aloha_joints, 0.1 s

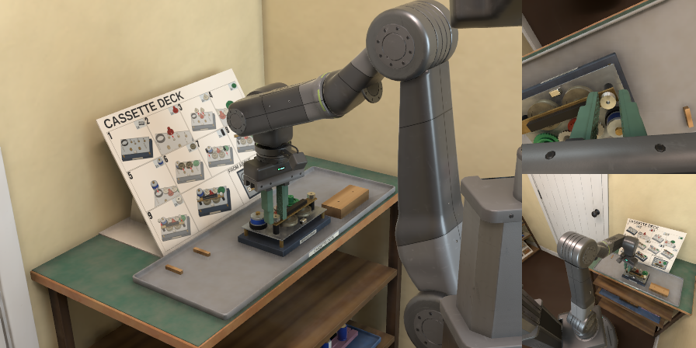R joints -45 19 92 0 69 14, 398 247 881, 1 0 -100, -51 86 0, 21. Torso joints 277. Base. Camera -882 353 1531, 91 -6 -40, -8 -100 -4
[-0.787, 0.332, 1.606, -0.002, 1.198, 0.247, 0.19, 0.277, 0.000, 0.000, 0.000]

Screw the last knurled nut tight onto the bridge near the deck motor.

[-0.785, 0.333, 1.605, 0.001, 1.198, -0.209, 0.19, 0.277, 0.000, 0.000, 0.000]
